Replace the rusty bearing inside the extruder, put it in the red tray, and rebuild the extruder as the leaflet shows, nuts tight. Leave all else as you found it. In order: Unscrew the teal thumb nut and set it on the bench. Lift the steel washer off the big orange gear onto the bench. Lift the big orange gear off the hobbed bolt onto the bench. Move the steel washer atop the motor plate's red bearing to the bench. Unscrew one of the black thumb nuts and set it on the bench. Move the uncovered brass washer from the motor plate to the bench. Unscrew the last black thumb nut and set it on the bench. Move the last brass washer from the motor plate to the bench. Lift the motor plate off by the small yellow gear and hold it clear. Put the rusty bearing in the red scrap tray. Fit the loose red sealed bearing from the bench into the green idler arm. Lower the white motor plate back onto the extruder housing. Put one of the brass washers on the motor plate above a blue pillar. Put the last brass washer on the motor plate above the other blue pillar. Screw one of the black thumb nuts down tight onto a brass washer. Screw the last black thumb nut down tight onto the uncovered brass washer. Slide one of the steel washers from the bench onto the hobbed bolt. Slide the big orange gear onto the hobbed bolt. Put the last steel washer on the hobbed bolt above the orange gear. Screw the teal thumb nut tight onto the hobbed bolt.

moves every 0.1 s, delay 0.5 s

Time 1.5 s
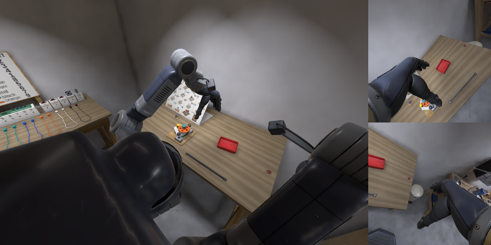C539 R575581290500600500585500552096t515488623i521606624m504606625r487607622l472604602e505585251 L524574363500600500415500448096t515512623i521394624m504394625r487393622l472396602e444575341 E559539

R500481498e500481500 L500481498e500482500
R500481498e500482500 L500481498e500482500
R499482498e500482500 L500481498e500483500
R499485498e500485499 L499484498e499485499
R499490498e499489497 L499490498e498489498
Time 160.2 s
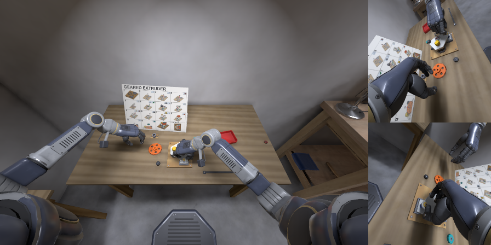C550 R498661324500600500401500516011t518528606i517566607m506543574r490540566l478539559e576621268 L433647340500600500406500465037t515479625i524428626m506428626r490460566l479461560e381585263 E500550

R503499499 L503499498
R502499499
L501499499
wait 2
R501504499
R501509499
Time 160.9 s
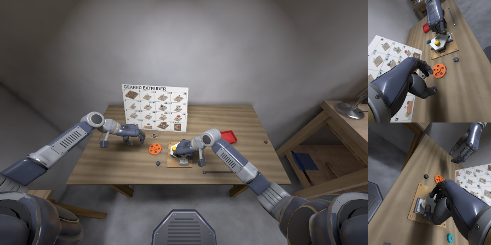C550 R498661325500600500401500516011t518528606i517566607m506543574r490540566l478539559e576621267 L434647340500600500406500465037t515479625i524428626m506428626r490460566l479461560e381585263 E500550

R501511499
R501510499
R501508499
R501506499
hold
hold
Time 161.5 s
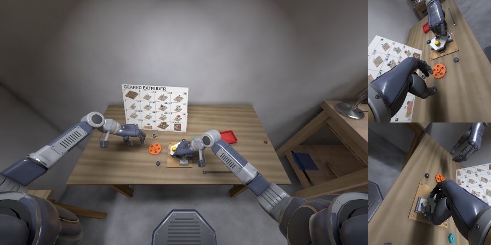C550 R498664325500600500401500516011t518528606i517566607m506543574r490540566l478539559e576621267 L434647340500600500407500465037t515479625i524428626m506428626r490460566l479461560e381585263 E500550

Rt500503500i500498501
Rt500505500i501496501
Ri501495501
Ri501495500
Ri500495500
Rt500501500i500497500
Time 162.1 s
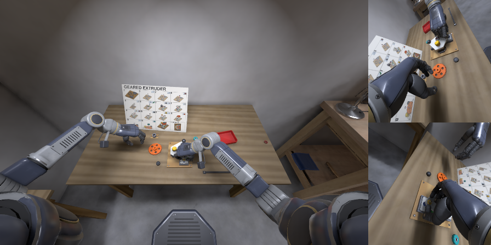C550 R498667325500600500401500516011t518528606i517566607m506543574r490540566l478539559e575622266 L434647340500600500407500465037t515479625i524428626m506428626r490460566l479461560e381585263 E500550

Ri500501500
Rt500500499i500498499r500500499
Rt500503498i500495498m500500497r500500497l501500498
hold
Rm500500497r500500497l501500497
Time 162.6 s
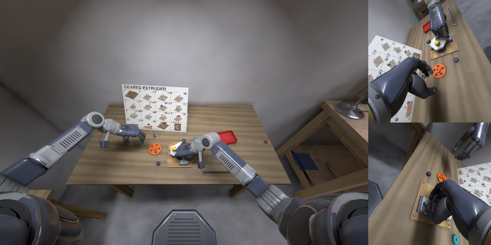C550 R498667325500600500401500516003t518533607i519559608m506543574r490540566l478539559e575622266 L434647340500600500407500465037t515479625i524428626m506428626r490460566l479461560e381585263 E500550

Rm500500497r500500497
Ri501496498m500500497r500500497l500500498
Rm500500497r500500497l500500498
hold
Rm500500497r500501498l500501498
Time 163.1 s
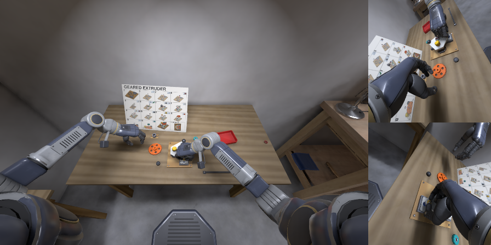C550 R498667325500600500401500516003t518533607i518558608m506543571r490540564l479539558e575622266 L434647340500600500407500465037t515479625i524428626m506428626r490460566l479461560e381585263 E500550

R501499499
R501497499
R501494499m500501499r499501499l500501499
R501492499
R501492499
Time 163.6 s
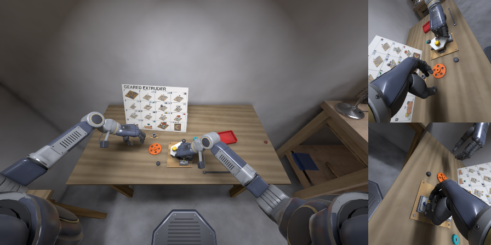C550 R498667325500600500401500516003t518533607i519558608m507543567r490540560l479539554e575622266 L434647340500600500407500465037t515479625i524428626m506428626r490460566l479461560e381585263 E500550

R501493499
R501494499
hold
hold
R500498499
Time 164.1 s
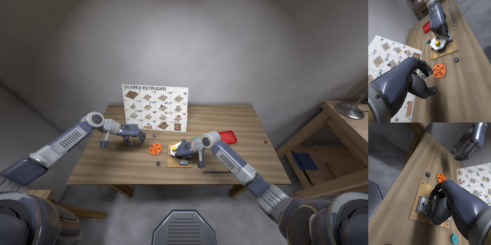C550 R498665325500600500401500516003t518533607i519558608m507544564r490542558l478541552e575622266 L434647340500600500407500465037t515479625i524428626m506428626r490460566l479461560e381585263 E500550

R500491499
R502483498
R509478498
R517476499500499500500
R531487499e514497493
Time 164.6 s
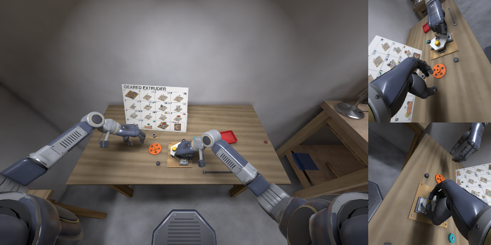C550 R498663325500600500401500516003t518533607i519558608m507544564r490542558l478541552e575621267 L434647340500600500407500465037t515479625i524428626m506428626r490460566l479461560e381585263 E500550

R542503498500498500500
R543519498
R538530498500498500500
R531537498
R524539499500499500500
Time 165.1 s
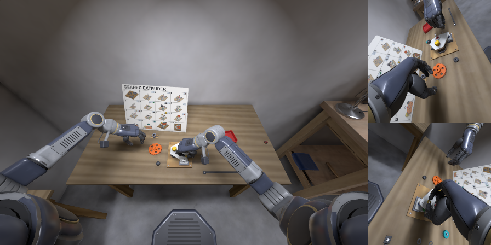C550 R502654324500600500401500515003t518533607i519558608m507544564r490542558l478541552e578620268 L434647340500600500407500465037t515479625i524428626m506428626r490460566l479461560e381585263 E500550

R514535499
R505527498
R502517499
R501510499
R500507499
